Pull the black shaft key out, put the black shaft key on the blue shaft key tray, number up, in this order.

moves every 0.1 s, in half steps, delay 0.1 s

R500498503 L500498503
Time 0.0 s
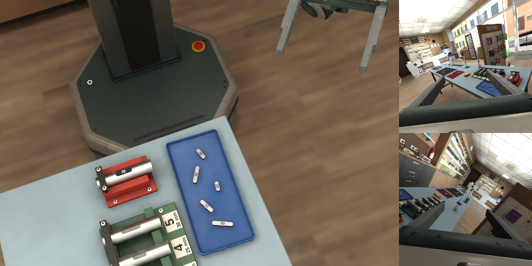C564 R398692323552507415425457450128e298653424 L544694374465507406407513535128e568766472

L488500498501502498500
L469504490503506497500
L441510480507512495500
L416516472509518495490
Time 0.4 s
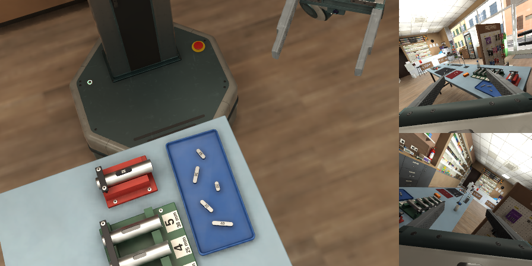C564 R398692323552507415425457450128e298653424 L539694373463509408409514538128e567766469

L396522466514522493500
L381526462516526490489
L374528461517528488500e474476416
L371530461517532488489e468474414
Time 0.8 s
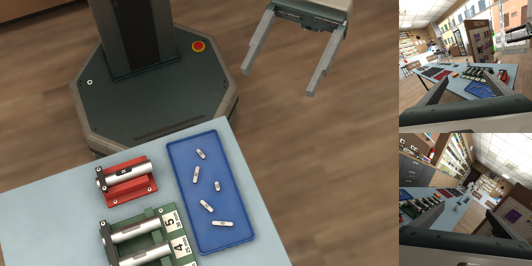C564 R398692323552507415425457450128e298653424 L523698366452518414415514550107e565763460

L371534461519534490500e462474414
L373538462520534488487e464470415
L374540464521536487500e462466417
L377544466523536485488e458464419
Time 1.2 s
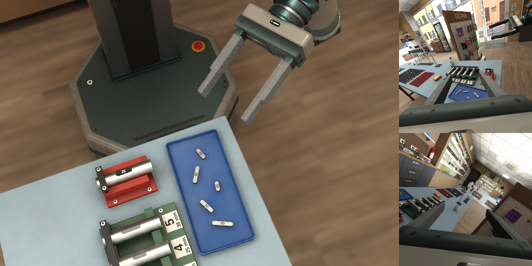C564 R398692323552507415425457450128e298652424 L497705358437533430429512569083e558758442

L383546469523538485500e457462423
L391548472523538485487e456462427
L400550477523540485500e458460432
L410550480521538487494e457460436
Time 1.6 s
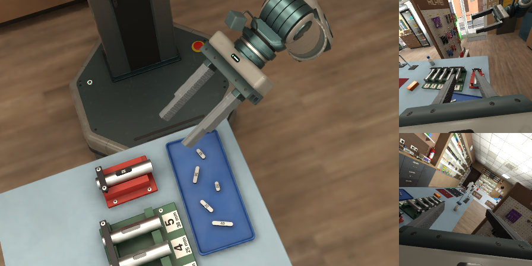C564 R398692323552507415425457450128e298652424 L480713352428545448445508583058e552753432

L417554484519534487500e456468446
L426556483516528490500e453480459
L435558485511518493500
L446558484
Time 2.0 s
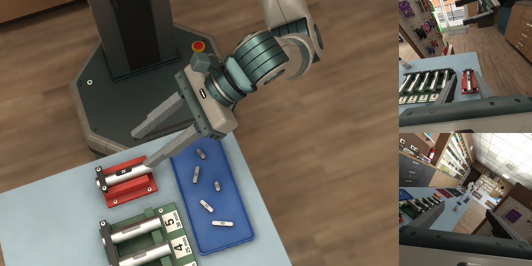C564 R398692323552507415425457450128e298652424 L464724348423556471465500594052e543747421

L461548488501502498500
L477536494
L488522498
L494512501
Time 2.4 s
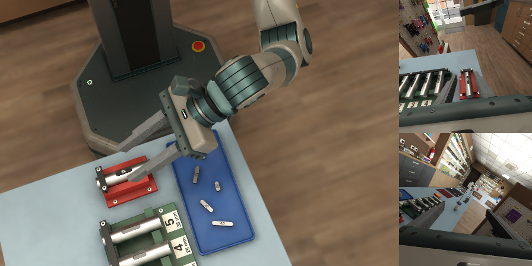C564 R398692323552507415425457450128e298652424 L458732346423557472466500594052e539749422

L496506502
hold
L499500502
hold
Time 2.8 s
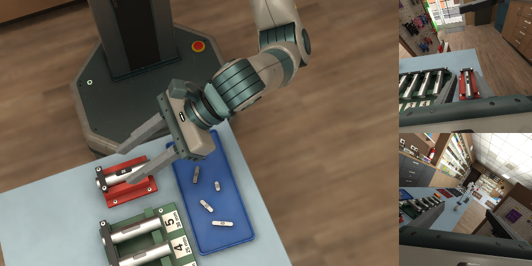C564 R398692323552507415425457450128e298652424 L457733346423557472466500594052e539750422

hold
hold
hold
L502496504
L503494505
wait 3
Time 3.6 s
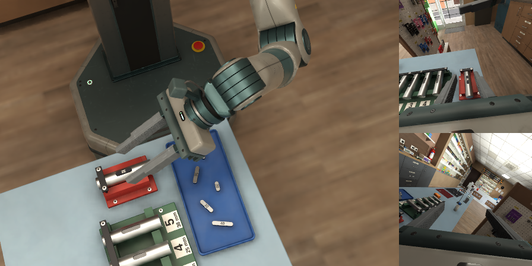C564 R398692323552507415425457450128e298652424 L458732346423557472466500594052e539750422

L500498503500500500493
L497502503
L495504503500502500485
L492506504
L492506504499502502491
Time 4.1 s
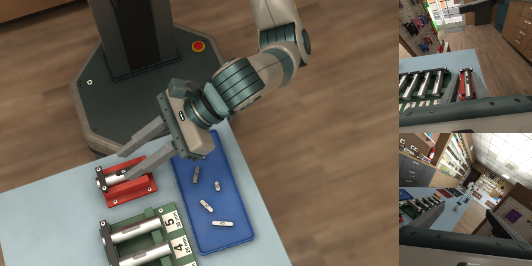C564 R398692323552507415425457450128e298652424 L457733346423557472466500594037e539750422

L492506504
L492508504500500500489
L493508502
L495508503
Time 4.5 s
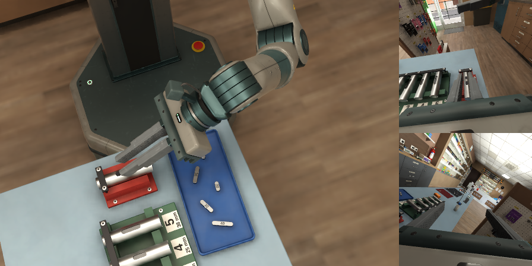C564 R398692323552507415425457450128e298652424 L455734346422557473467500594017e538751423

L497508503
L497510503
L499510502
L500508503
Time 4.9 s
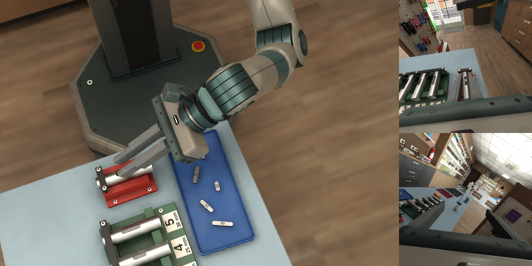C564 R398692323552507415425457450128e298652424 L454736347422557473467500594017e537752423

L502506501
L503506503
hold
L500504503
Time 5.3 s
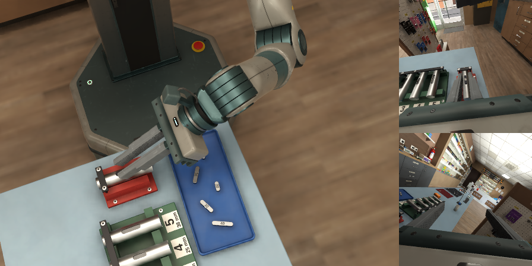C564 R398692323552507415425457450128e298652424 L454738346422557473467500594017e537752424

L500502503
L500504503
hold
L500504503
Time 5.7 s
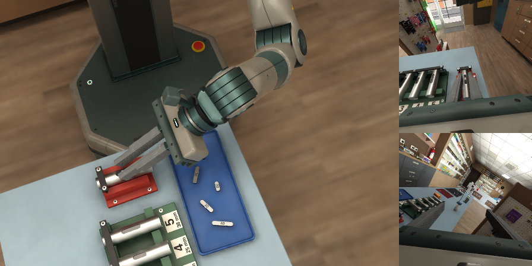C564 R398692323552507415425457450128e298652424 L454739346422557473467500594017e537753424

L500498503
hold
hold
hold
hold
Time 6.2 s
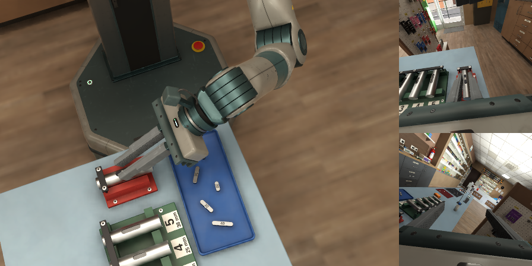C564 R398692323552507415425457450128e298652424 L454739346422557473466500594018e537753424

hold
L500496503500502500482
hold
L501496506500502500500
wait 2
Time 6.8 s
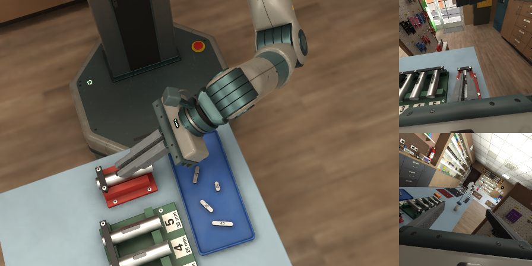C564 R398692323552507415425457450128e298652424 L455738346422557473467500594007e538752424

L501496506
L501492506
L501488506
L501484506
L501478506
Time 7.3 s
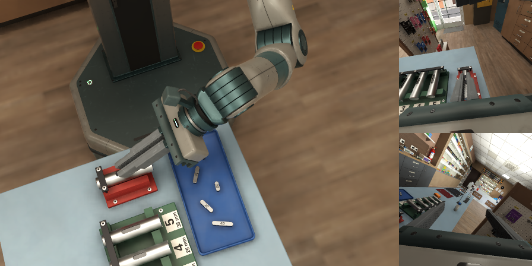C564 R398692323552507415425457450128e298652424 L454738346423557473467500594007e538752424

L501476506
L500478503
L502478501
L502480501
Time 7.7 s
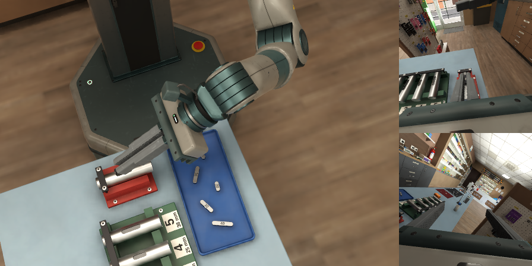C564 R398692323552507415425457450128e298652424 L454734347422557473467500594007e538750422

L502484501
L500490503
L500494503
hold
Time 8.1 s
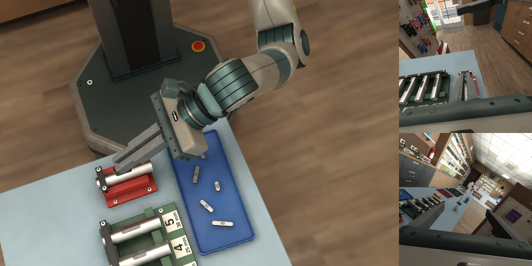C564 R398692323552507415425457450128e298652424 L454732346422557473467500594007e538749421

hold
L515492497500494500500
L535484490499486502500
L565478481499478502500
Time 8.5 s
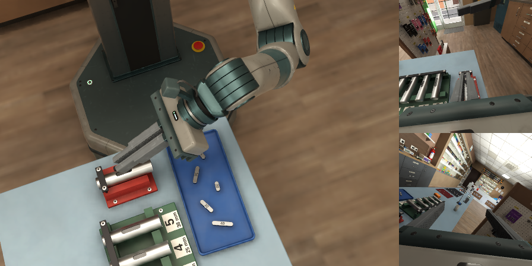C564 R398692323552507415425457450128e298652424 L456731346423557471464500593007e539749421

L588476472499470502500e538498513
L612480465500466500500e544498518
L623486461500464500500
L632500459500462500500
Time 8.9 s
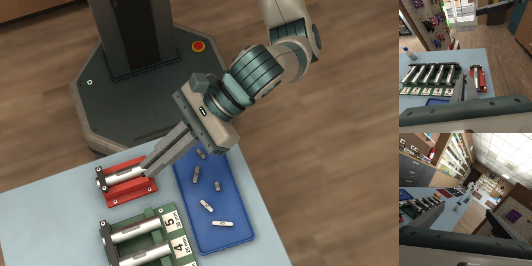C564 R398692323552507415425457450128e298652424 L474728340430557457447500585007e547749425

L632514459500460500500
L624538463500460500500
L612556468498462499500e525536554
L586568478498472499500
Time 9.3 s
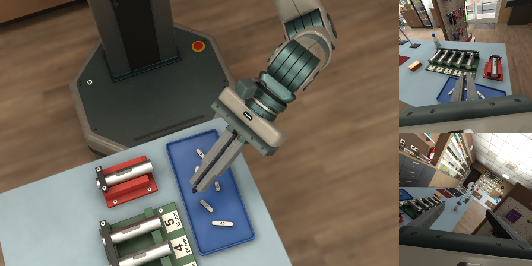C564 R398692323552507415425457450128e298652424 L495733333442557442429499571007e555752433

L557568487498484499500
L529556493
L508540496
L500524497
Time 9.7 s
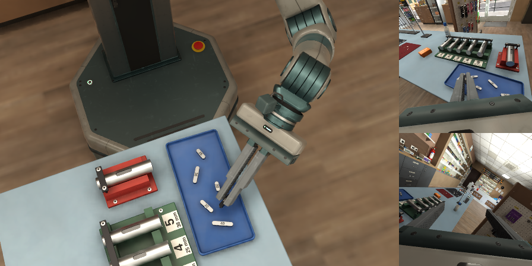C564 R398692323552507415425457450128e298652424 L503744331446556438424500566007e556757439

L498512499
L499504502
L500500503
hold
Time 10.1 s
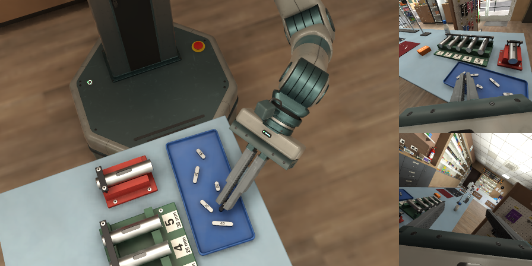C564 R398692323552507415425457450128e298652424 L502746331446557438424500565007e555757440

hold
L500500503
L500504503
L500510503
L502512501
L502512501
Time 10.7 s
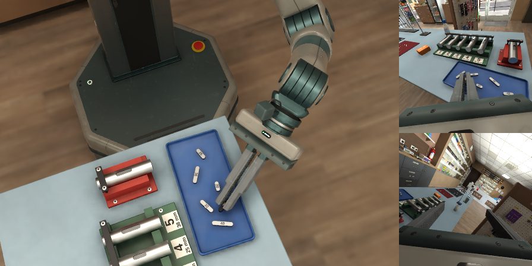C564 R398692323552507415425457450128e298652424 L502747331446557438424500566007e555758440

L502508501
L500506503
L500506503
hold
